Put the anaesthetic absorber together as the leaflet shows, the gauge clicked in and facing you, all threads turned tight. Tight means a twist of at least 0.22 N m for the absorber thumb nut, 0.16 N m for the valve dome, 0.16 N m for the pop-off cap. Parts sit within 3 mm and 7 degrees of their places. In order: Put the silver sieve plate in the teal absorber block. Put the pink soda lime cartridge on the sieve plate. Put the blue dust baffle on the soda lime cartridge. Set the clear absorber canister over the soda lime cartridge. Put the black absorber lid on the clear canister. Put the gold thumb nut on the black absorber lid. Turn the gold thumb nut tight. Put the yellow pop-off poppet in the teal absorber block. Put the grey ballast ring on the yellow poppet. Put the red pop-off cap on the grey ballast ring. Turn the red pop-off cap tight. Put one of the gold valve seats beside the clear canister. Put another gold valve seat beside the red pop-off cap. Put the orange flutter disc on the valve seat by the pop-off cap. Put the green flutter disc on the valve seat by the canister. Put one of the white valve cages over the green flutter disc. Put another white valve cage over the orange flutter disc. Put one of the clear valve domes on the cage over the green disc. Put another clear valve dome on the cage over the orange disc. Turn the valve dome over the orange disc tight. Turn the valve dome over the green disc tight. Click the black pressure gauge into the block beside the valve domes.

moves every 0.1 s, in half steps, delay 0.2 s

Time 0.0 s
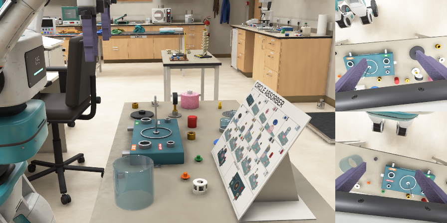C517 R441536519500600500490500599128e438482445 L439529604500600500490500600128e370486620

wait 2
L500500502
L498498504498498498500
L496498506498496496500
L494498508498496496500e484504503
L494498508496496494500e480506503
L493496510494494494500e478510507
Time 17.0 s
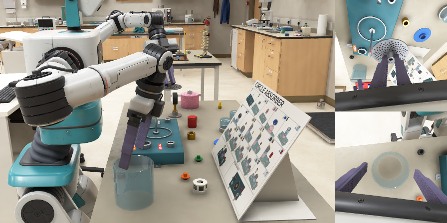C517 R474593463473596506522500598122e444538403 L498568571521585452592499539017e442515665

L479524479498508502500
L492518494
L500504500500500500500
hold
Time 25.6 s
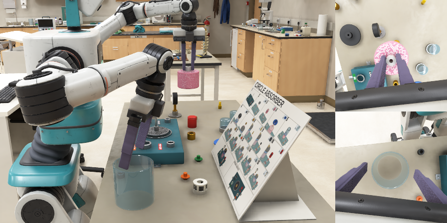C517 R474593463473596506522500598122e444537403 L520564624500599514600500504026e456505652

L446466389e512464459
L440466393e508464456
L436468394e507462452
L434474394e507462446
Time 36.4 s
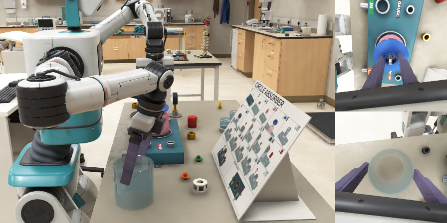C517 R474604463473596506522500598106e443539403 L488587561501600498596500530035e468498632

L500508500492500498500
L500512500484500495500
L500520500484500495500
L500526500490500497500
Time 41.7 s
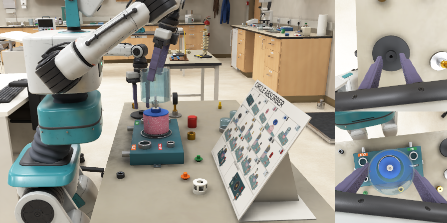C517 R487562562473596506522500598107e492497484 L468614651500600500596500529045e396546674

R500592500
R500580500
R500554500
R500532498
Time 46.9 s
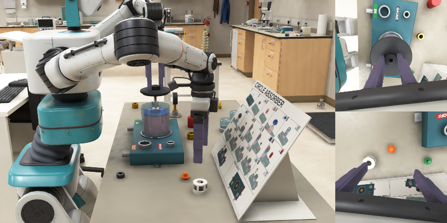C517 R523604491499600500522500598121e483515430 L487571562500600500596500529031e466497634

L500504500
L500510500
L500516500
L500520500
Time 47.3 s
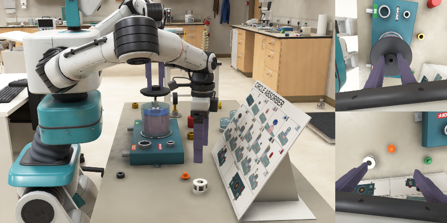C517 R523604491499600500522500598121e483515431 L487572562500600500596500529031e466497634

L500534500
L498546500
L500544500
L502532500e506508496
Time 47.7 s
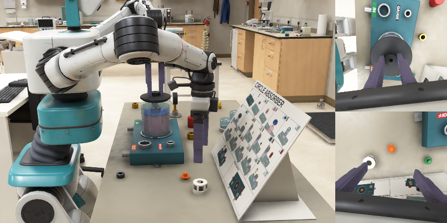C517 R523603491499600500522500598121e483515431 L487578562500600500596500529031e468499634

L500516502
L500502500
hold
hold
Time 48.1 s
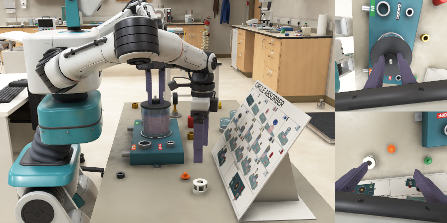C517 R523604491499600500522500598121e483515431 L487584562500600500596500529031e470502633

L500500500500500500512
hold
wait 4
L500490500
L500470500
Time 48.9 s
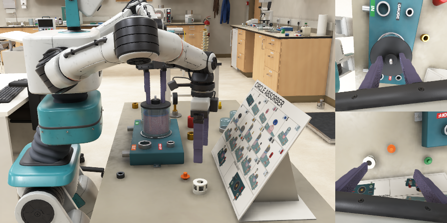C517 R523604491499600500522500598121e483515431 L487584562500600500596500529043e470502633

L502450504500494500500
L505438512500488500500
L518452531500480500505
L537486562500472502500e474502539
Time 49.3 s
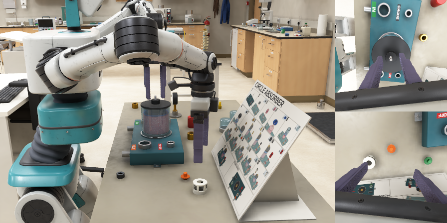C517 R523604491499600500522500598121e483515431 L488578562500600500595500531043e468500634

L550522583500462502500
L553548591500452500500
L553560593502442500500
L553562591502436500500e482530539
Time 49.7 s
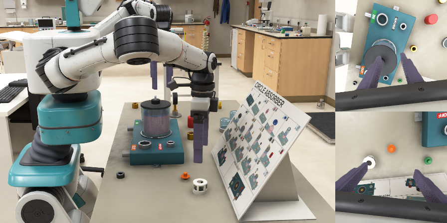C517 R523603491499600500522500598121e483515431 L495574574500600499586501550048e462500642

L553562589502432498500e482526533
R500500500 L551560587502430498500e486528529
L551560587502432500500e493530524
L553560589502434500500e495530520
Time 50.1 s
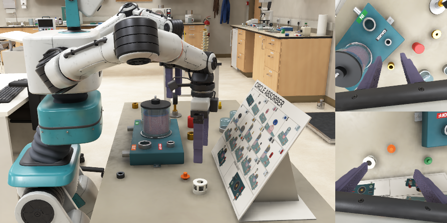C517 R523604491499600500522500598121e483515431 L506587595500600500553501585048e458508652

L553562591500436498500e499532516
L553564591500444498500e501542516
L549564587502454498500e507552512
L546562577502462498500
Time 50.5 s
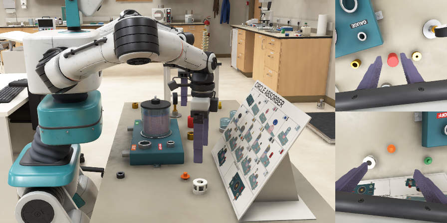C517 R523604491499600500522500598121e483515431 L517601615499600499504501600048e458515656

R500500500 L535550558500474498500
L522536535500484498500
L511520517502492498500
L504508504
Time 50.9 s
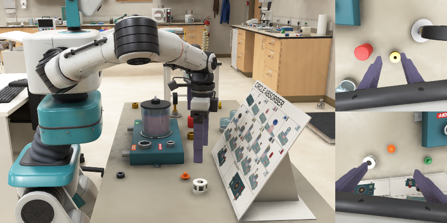C517 R523604491499600500522500598121e483515431 L527614632499600499474500597048e460525658

hold
hold
hold
L500516498
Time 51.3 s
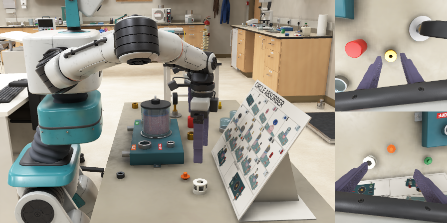C517 R523604491499600500522500598121e483515431 L528617634500600500470500596048e460526657

L498532498
L498534500
L500524500500500500477
L500512500
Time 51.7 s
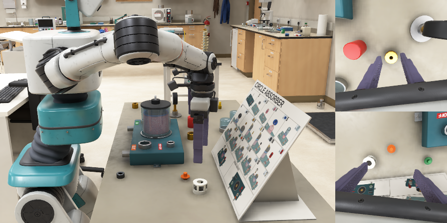C517 R523604491499600500522500598121e483515431 L528621634500600500471500596048e461528657

hold
L500500500
hold
hold
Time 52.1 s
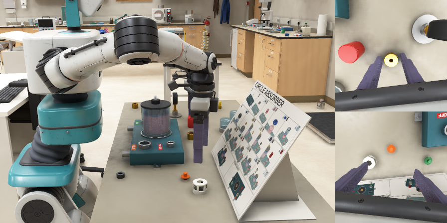C517 R523604491499600500522500598121e483515431 L528624634500600500471500596048e461530657

L500496500
L500478498500498500500
L498454492500494500500e492474502
L484426471500488500500e486458503
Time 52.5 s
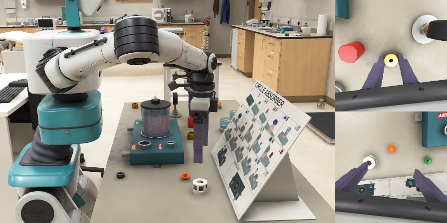C517 R523604491499600500522500598121e483515431 L528623634500600500471500596035e461530657

L469408446500484500500e480450503
L456410426500478502500e482450499
L447420411498474502500e488454493
L445428403498470502500e495454486
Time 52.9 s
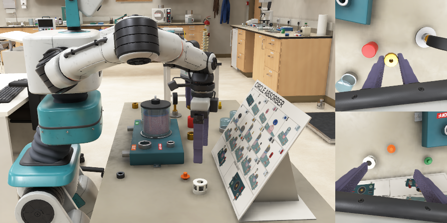C517 R522604491499600500522500598121e483515431 L523606625501600501461500592035e458521658

L443434401500466502500e501454478
L441436401500464502500e504452472
L441436401498462502500e506450464
L443436399498462502500e506446458
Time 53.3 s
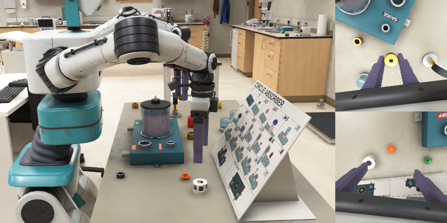C517 R523604491499600500522500598121e483515431 L511591604501600501440500580035e457511655

L443436399498466502500e509444450
L441438399498470500500e507446444
L441444399498474500500e505448438
L447464407498480502500e507456436
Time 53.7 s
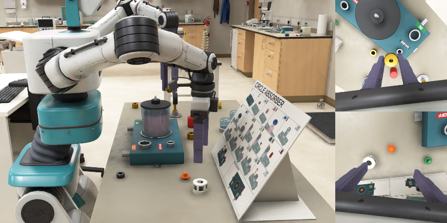C517 R523604491499600500522500598121e483515431 L499577582500600500421500561035e458499646

L456484420498484502500e511468443
L473506448498490500500
L487520477498494500500
L496520494
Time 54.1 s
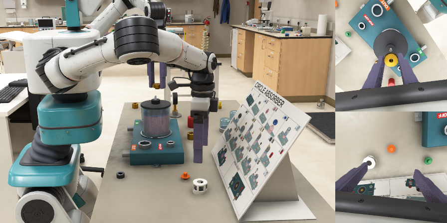C517 R523604491499600500522500598121e483515431 L488570563500600501413500549035e460489632

L500510498
hold
hold
hold
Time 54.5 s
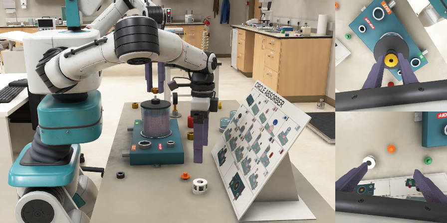C517 R523604491499600500522500598121e483515431 L487574562500600500412500547035e461489630

L500504502
L500512502
L500520500
L500524500
L500518500
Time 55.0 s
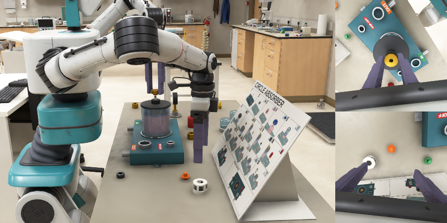C517 R523604491499600500522500598121e483515431 L487576562500600500412500547035e462489630

hold
L502500500500500500500
hold
L502500500500508500500
L500500500500550500500
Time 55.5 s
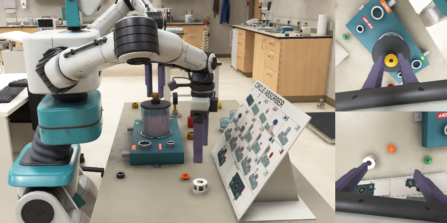C517 R522604491499600500522500598121e483515431 L487578562500600500412500547035e463490630

L500500500500594500500e517528511
L500502500500612500500
L500502500500616500500e519534513
L500502500500616500500
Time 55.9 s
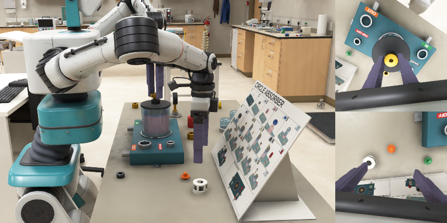C517 R523604491499600500522500598121e483515431 L487578562500600500444500583035e465494631

L500502500500616500500
L500502500500616500500e516530507
L500502500500616500500
L500502500500618500500
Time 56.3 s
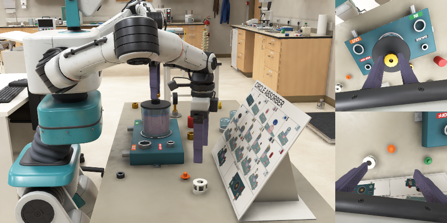C517 R523604491499600500522500598121e483515431 L487578562500600500529500596035e469502634

L500502500500618500500e512528505
L500502500500616500500
L500502500500616500500
L500502500500616500500e512528503
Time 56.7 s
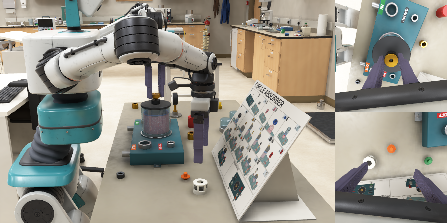C517 R522604491499600500522500598121e483515431 L487578562500600500593500537035e472508635

L500502500500616500500
L500502500500618500500e508522502
L500502500500618500500
L500502500500616500500
